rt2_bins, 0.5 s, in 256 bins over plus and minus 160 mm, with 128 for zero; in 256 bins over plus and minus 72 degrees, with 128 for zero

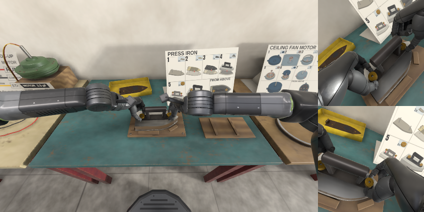R 490 -53 70, 0 28 -96, 100 -3 -1, 15, tips 15 26 124, 16 67 125, 6 45 62, -10 43 56, -22 42 51. L 483 84 71, -10 -27 -96, -94 34 0, 13, tips 15 -28 124, 15 -67 125, 6 -45 63, -10 -42 56, -22 -42 51. Base. Head 0 37. Camera 164 0 481, 68 0 -73, 0 -100 0

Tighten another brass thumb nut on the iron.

0 129 128 128 129 128 198 232 128 132 128 127 125 128 128 127 137 128 126 136 128 126 135 128 127 128 128 128 220 230 128 127 128 128 130 128 128 128 137 128 129 136 128 130 134 128 128 128 128 128
